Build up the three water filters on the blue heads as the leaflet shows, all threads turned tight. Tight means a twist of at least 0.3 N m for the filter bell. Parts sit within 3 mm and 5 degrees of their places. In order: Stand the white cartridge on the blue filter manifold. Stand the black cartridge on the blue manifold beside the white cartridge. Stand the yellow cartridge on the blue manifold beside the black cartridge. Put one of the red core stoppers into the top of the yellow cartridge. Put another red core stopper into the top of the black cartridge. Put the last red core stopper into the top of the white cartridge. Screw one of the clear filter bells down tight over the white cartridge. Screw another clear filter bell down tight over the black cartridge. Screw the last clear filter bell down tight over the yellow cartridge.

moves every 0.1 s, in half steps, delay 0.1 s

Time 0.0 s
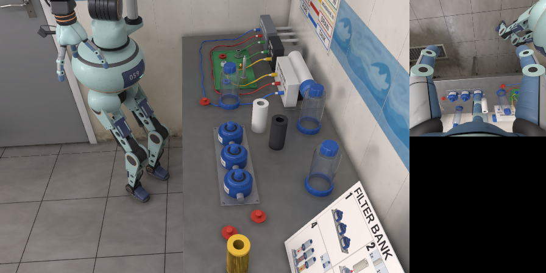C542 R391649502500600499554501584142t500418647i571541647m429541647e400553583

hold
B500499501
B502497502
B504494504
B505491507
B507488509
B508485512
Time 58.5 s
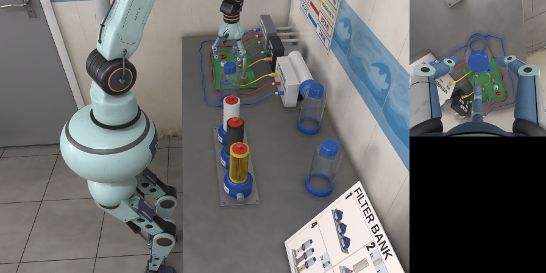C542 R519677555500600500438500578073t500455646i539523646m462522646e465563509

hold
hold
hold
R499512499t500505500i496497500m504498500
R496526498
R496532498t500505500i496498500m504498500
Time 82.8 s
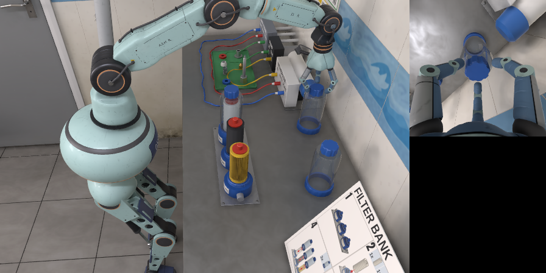C542 R594685513508600502596492526058t500464647i532519647m467519646e506602497

Rt500505500i495498500m504498500
Rt500505500i495498500m504498500
Rt500499500i495498500m504497500
Rt500501500i499499500m500499500
R500498500500496500500t500510496i489493495m511493496
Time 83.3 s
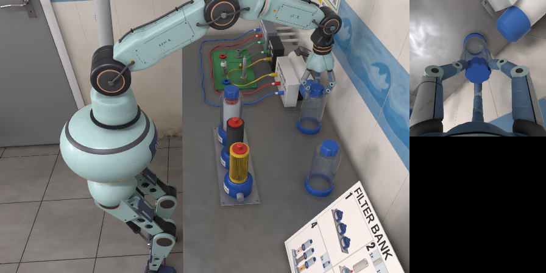C542 R594686513508600502596492526048t500469647i527516647m472517647e506602497

R500488500500482500500t500520492i478487489m522488490
R499474499500466500500t500525489i471483484m529483485
R492450494500450500500
R481430488500440500500m528484485
R464418478501438499500
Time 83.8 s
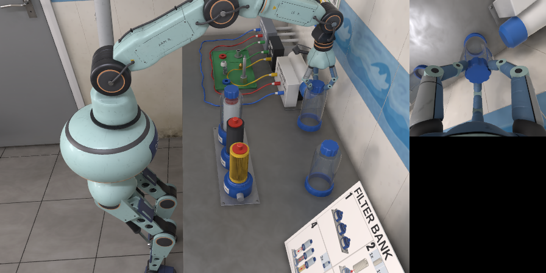C542 R593678512507600504584492553043t500471646i525515646m473515646e503597496

R448418469501438501500
R438424464501438501500
R434430460500438500500
R430434458500440500500
R426436457499440501500
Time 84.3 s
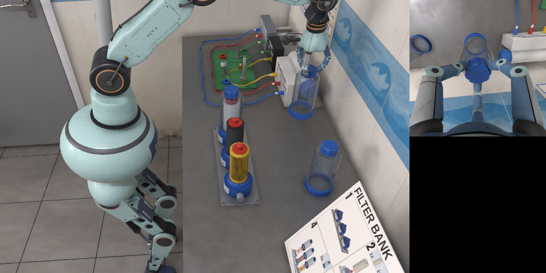C542 R578658503504600508540491591043t500471646i525515646m473516646e488576489

R424440458499440501500
R424442455500440503500
R423446454500442503500
R422450452499442501500
R420452454499442501500
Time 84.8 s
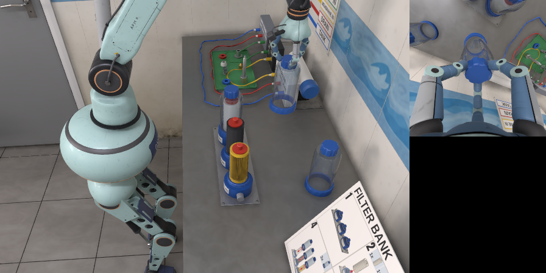C542 R557642491499600508485492599043t500471646i525515646m473516646e469561484

R419452452499442501500
R418456451499444499500
R415460450499446499500
R415464450499446501500
R415470450499448501500
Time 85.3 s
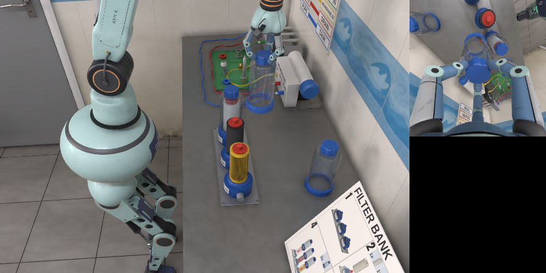C542 R534631478497600506437494577043t500472646i525515646m473516646e448553482

R423484454497448500500
R434498460497448500500
R459514475499458501500
R482522489499470501500
R496516496500484500500
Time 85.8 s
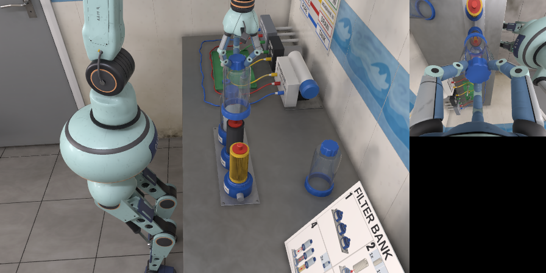C542 R517630468496600503410495543043t500472646i525515646m473516646e436550483

hold
hold
hold
hold
R503514500
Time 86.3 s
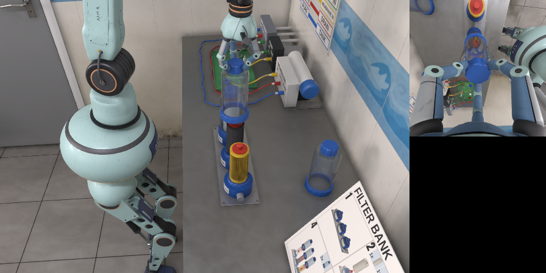C542 R517631468496600503408495539043t500472646i525515646m473516646e436550483

R504532499497500500500
R503556497i473483485m529485485
R504576496
R503584497
R503584500
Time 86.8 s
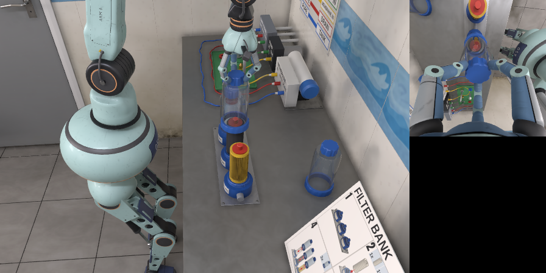C542 R518646467495600501408495539043t500472646i526514646m473516646e442551482

R499582501
R499580501
R500566500
R500552500
R500536500
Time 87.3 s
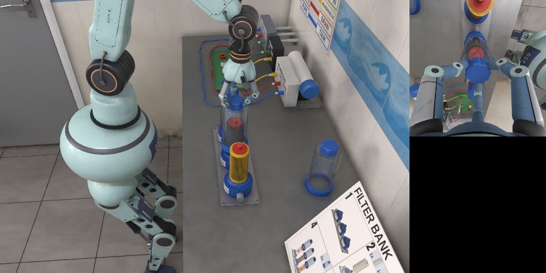C542 R518667467495600501408495539043t500472646i526514646m474516646e452554480

R500522500
R499514499
R499510499
R500504500
hold
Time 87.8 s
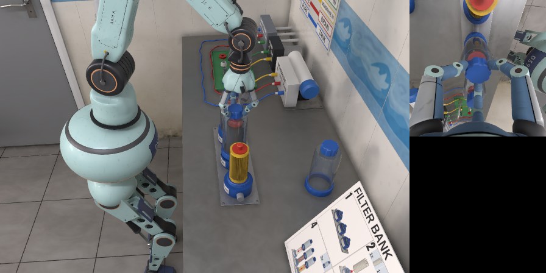C542 R518672467496600501408495539043t500471646i526514646m474516646e454555480

hold
R499500501499522499500
R499500501497548497500
R499502501497576497500
R499502501497596497500t500523490i471485484m526483485
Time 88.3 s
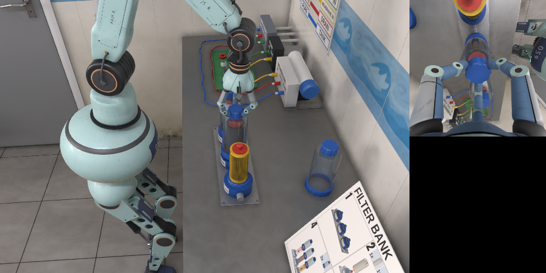C542 R518672467498600501426497567043t500471646i527513646m475517645e453554480

R499502501497608497500
R499502501496610498500
R500502503496610498500
R501502501497608500500i471486485m525483486
R500502500499608501500
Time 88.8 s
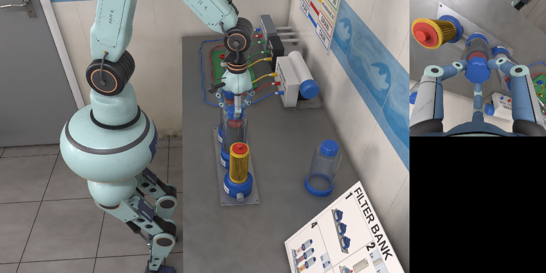C542 R518673468500600500518500598043t500470646i526513646m475515645e452554480

R500502500499608501500
R500502500497608500500
R500502500497610500500
R500502500499608501500
R500502500499608501500
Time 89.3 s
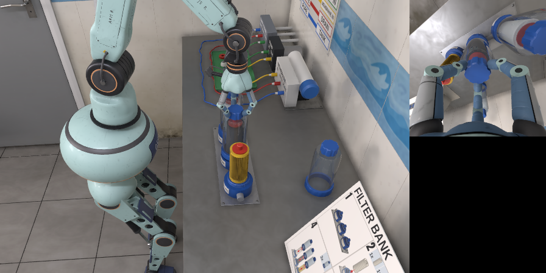C542 R518673468500600500593500537043t500471646i526513646m474515645e452554480

R500502500499610501500
R500502500499608501500
R500502500499606501500
R500502500500608503500
R500502500501610501500
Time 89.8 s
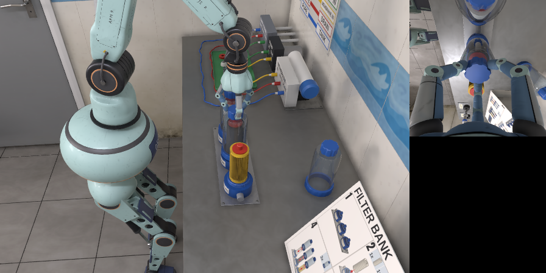C542 R518673468501600499586499449043t500471646i526513646m474515645e452554481

R500502500499610501500
R500502500500606503500
R500502500501608501500
R499502499501608501500
R500502500500610500500t500524489i471487486m525483487
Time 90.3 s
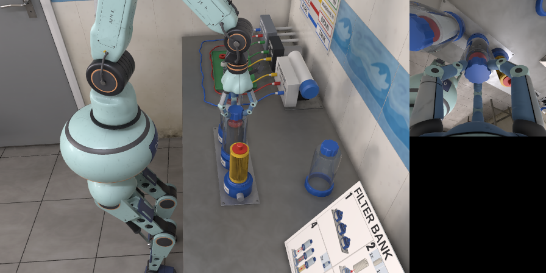C542 R518673468500600500490500400043t500470646i526513645m474515645e452554480

R500502500500608500500
R499502501501606501500
R499502501501608501500
R499502501501610501500
R499502501500608500500
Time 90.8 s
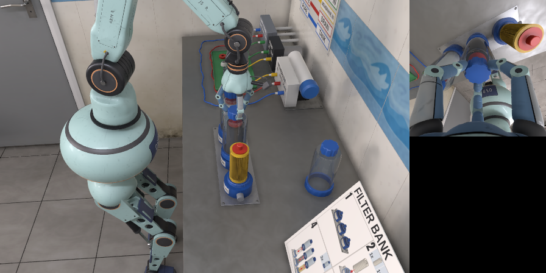C542 R518673467500600500410500456043t500471646i526514646m474515645e453554480

R499502501500600500500
R499502501500564500500
hold
hold
R499502501501500499500
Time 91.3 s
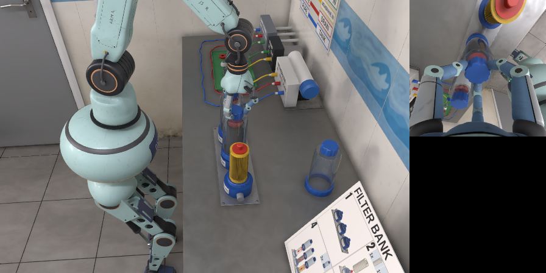C542 R518673467499600500400499503043t500471646i526514646m474515645e453554480

hold
hold
R500502503500498500500t500519492i478489490m519487491
R500502503500496500500t500507498i492496498m507495498
R499502501501492499500t500499500i501500500m499500500
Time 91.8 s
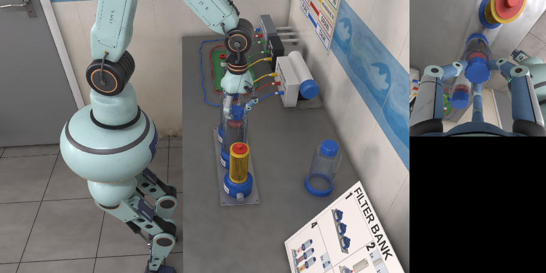C542 R518673467499600500400499503043t500470646i526514646m474515645e453554480

R499502501501482499500t500497500i502501500m498502500
R501502501501448499500t500496500i503502500m497503500
R501500501501414499500
R500498500501398499500i502501500m499501500
R500498500500394500500
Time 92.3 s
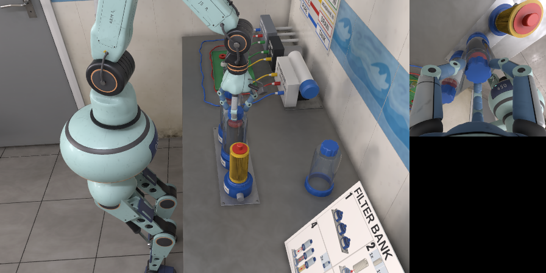C542 R518673468500600500414500449053t500465647i530516646m470517645e453554480

R500500500500396500500t500499500i501501500
R500500500501398499500m499500501
R500500500501396499500t500499500i501501501m499501501
R500500500501396499500t500499500m499501501
R500500500501396499500i501501500
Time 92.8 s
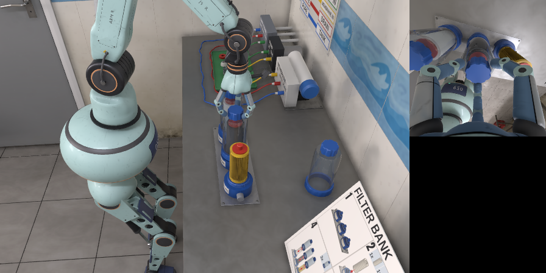C542 R518673468500600500496500400056t500464647i531517647m469518646e453554480

R501500499500398500500m499500500
R501500499500396500500i500501500
R500500500500396500500
R500500500501398499500
R500500500501394499500
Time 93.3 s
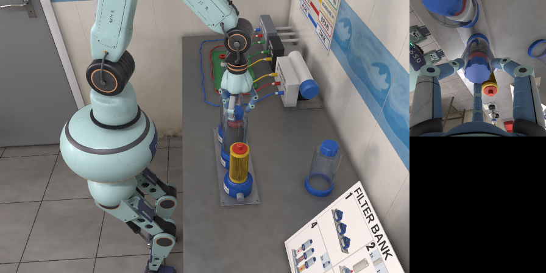C542 R518673468500600500580500440057t500464647i531518647m468518646e453554480

R500500500500396500500
R500500500500396500500
R500502500500398500500
R500502500500404500500
R500500500500438500500
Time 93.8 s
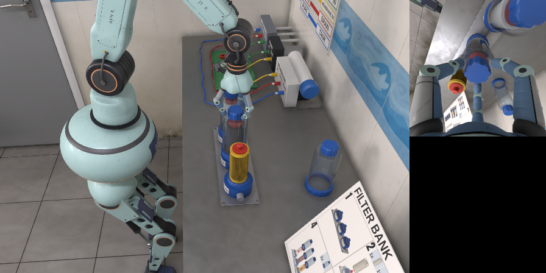C542 R518673468500600500595500531057t500464647i531518647m468518646e453554480

hold
hold
R500500500500500500500
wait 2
Rt500505500i496497500m504498500
hold
R500500500500502500500t500505500i496497500m504498500
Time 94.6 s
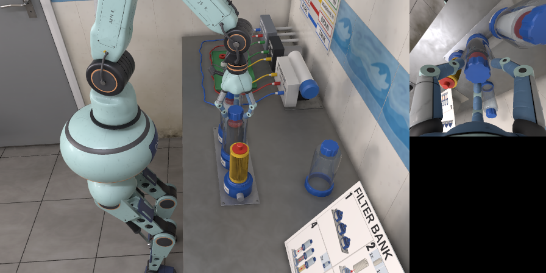C542 R518673468500600500592500540053t500466647i530517647m470517646e453554480

Rt500505500i496498500m504498500
R500500500500502500500t500501500i498499500m504498500
R500500500500506500500i500500499m501499500
R500500500500524500500t500510497i488493496m510494496
R500500500500548500500t500519493i477487490m521488490
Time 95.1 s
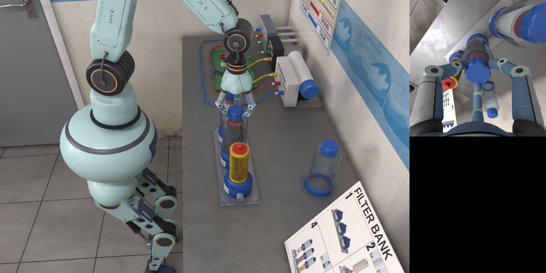C542 R518673468500600500593500538047t500468647i528516647m473516647e452554480

R500500500500576500500t500526489i469483484m528483484
R500500500500598500500m527483485
R500500500500608500500i471484484
R500500500499612501500
R500500500499612501500
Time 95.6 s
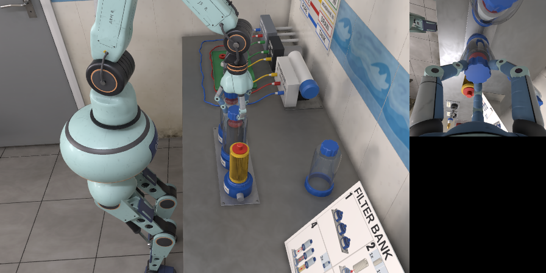C542 R518674468500600500590500456043t500471646i526515646m475515646e453554480

R500500500500610500500
R500500500500612500500
R500500500499612501500
R500500500499612501500
R500500500500610500500
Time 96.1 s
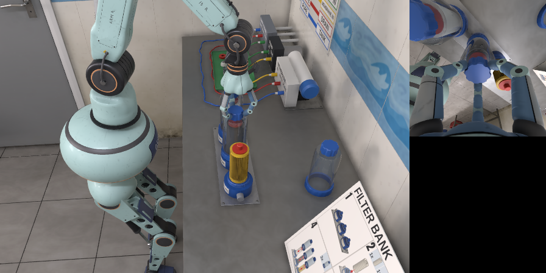C542 R518674468500600500507500400043t500471646i526515646m475515646e453554480

R500500500500610500500
R500500500499612501500
R500500500499610501500
R500500500499610501500
R500500500499610501500i472483484m526482485
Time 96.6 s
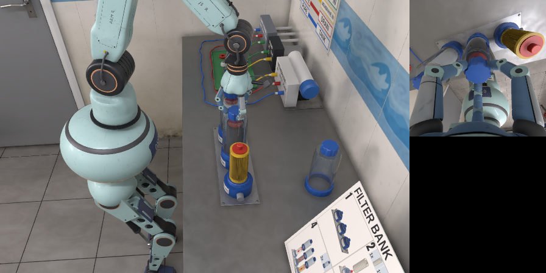C542 R518674468500600500417500444043t500471646i526515646m475515646e453554480

R500500500500606500500
R500500500500564500500
R500500500501522501500
R500500500501504501500
hold
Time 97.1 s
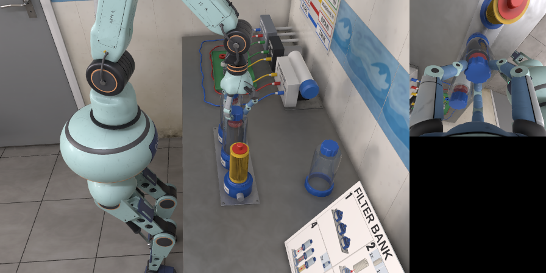C542 R518674468500600500400500501043t500471646i526515646m475515646e453554480

Rt500518493i478487490m520486490
R500500500500498500500t500506498i492495498m507495498
Rt500499500i501500500m499501500
R500500500500494500500t500497500i503501500m498502500
R500500500500482500500t500496500i504502500m496502500
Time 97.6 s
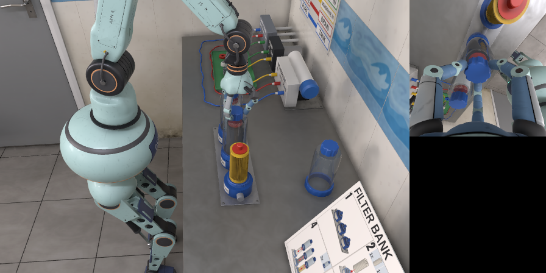C542 R518674468500600500400500499048t500468647i527516646m473516646e453554480

R500500500500446500500t500495500i505502500m496503500
R500500500500412500500i503502500
R500500500500396500500t500498500m498501500
R500500500500392500500
R501500501501392499500
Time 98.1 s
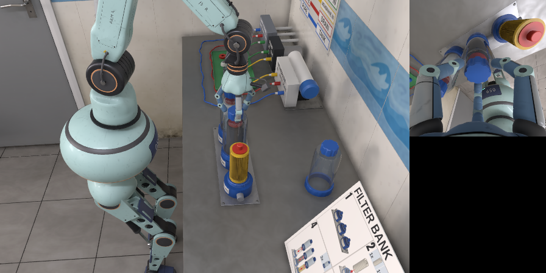C542 R518674468500600500429500429057t500463647i531518646m469518646e453554480

R501500501503390500500
R500500500500392500500
R500500497500392500500
R500500500500392500500
R500500500501394499500
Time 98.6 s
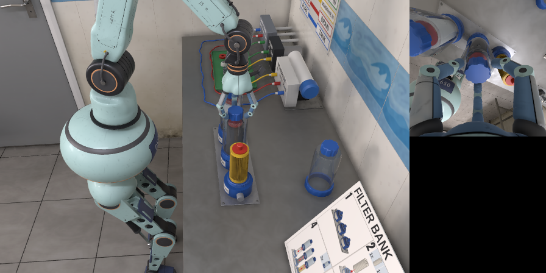C542 R518674468500600499524500403057t500463647i531519646m469518646e453554480

R500500500501394499500
R500500500500390500500
R500500500500390500500
R500500500501394501500
R500500500500392500500
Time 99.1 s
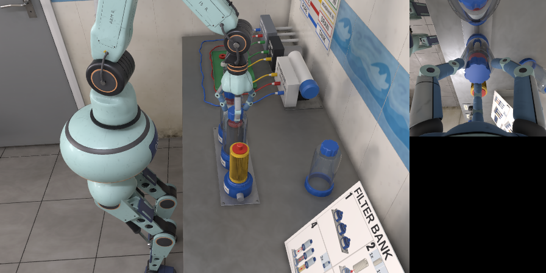C542 R518674468500600500595500470057t500463647i531519646m469518646e453554480

R500500500501392499500
R500500500500392500500
R500500500500400500500
R500500500500440500500
R500500500500478500500
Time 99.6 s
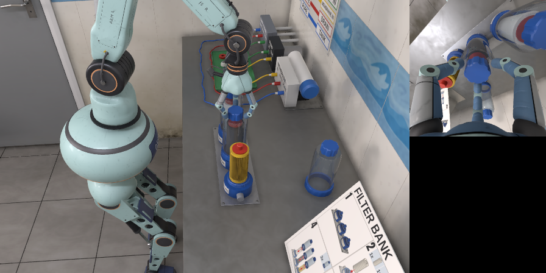C542 R518674468500600500585500553057t500463647i531519646m469518646e453554480

hold
hold
Rt500505500i496497500m504498500
hold
Rt500505500m504498500
R500500500500502500500t500505500i496498500m504498500
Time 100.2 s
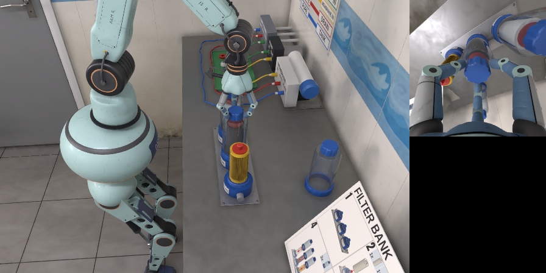C542 R518674468500600500584500555049t500468647i528516646m472516646e453554480

Rt500501500i496498500m504498500
R500500500500506500500i499499500m499500500
R500500500500524500500t500510497i489494496m510493496
R500502500500546500500t500519493i479488490m521487490
R500502500500572500500t500526489i470484484m529482484
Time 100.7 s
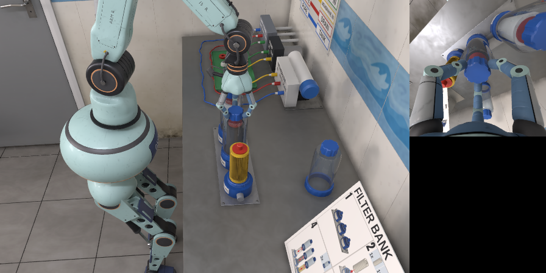C542 R518674468500600500592500538044t500470647i526514646m474516646e453554480

R500500500500590500500t500524489i471485484
R500500500500598500500
R500500500500598500500
R500500500499598501500
R501500501499598501500
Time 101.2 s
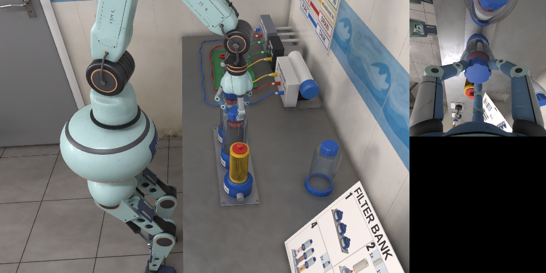C542 R518674468500600500588500452043t500471646i526514646m475516646e453554480

R501500501500598500500
R500500500500598500500
R500498500500598500500
R500498500500598500500t500523490i471486485m527482485
R500500500500598500500
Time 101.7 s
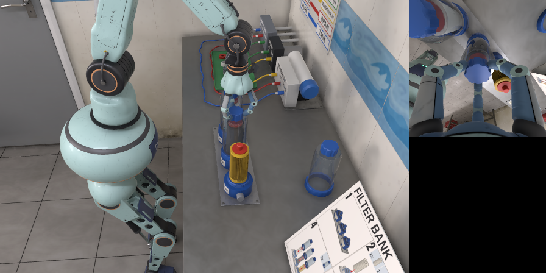C542 R518674468500600500515500401043t500471646i526514646m475516646e453554480

R500500500499600501500
R500498500499598501500
R500498500500598500500
R500500500500600500500
R500500500500598500500
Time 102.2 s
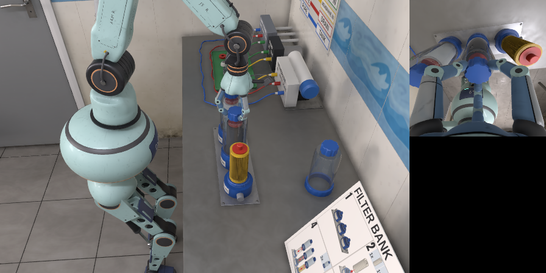C542 R518675468500600500429500430043t500471646i526513646m475516646e454554480

R500498500499586501500i470487485m527481485
R501498499499570501500i468489485m525479485
R501500499500552500500i466492484m522478485
R500498497500536500500
R502498496500520500500i463495484m518474486
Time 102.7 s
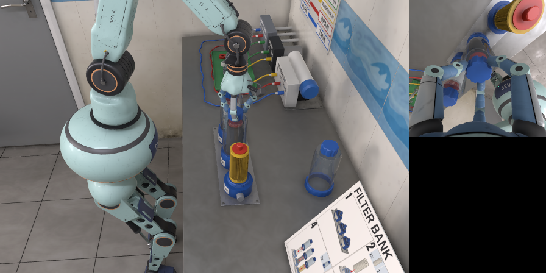C542 R518675468500600500402500478043t500471646i532508646m482520645e453554480

Ri461498484m516472486
Ri461499483m516470485
hold
Rt500517493i470496488m517477488
Rt500506498i490498497m506493497
R499494499t500499500i501500500m500501500
R499484499t500497500i503502500m498501500
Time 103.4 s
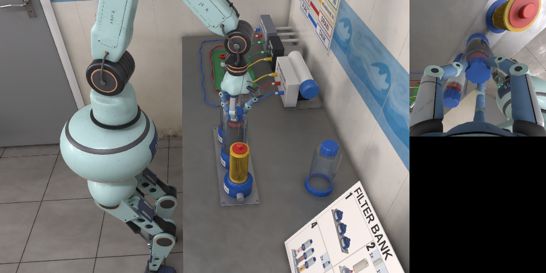C542 R518674468500600500402500481045t500470646i530508646m479522646e453554480

R501470499500500500500t500495500i504503500m496502500
R512454495500480500500t500485500i511511500m485504500
R527444489500456500500t500487500i508511500m483502500
R555452477500432500500i505509500m488500500
R578468467501418501500t500498500i501505500m495498500
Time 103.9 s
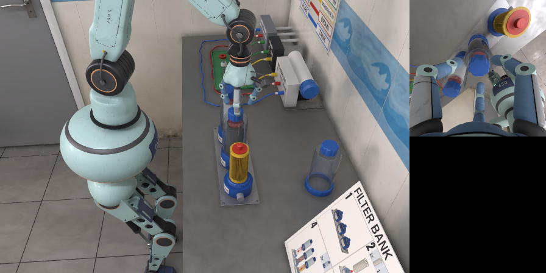C542 R522664466500600500408500460071t500456646i539519646m464525646e452554480

R590484462501412501500
R593494459501410499500
R591500461500410497500
R590504462500410497500
R591508461500408497500
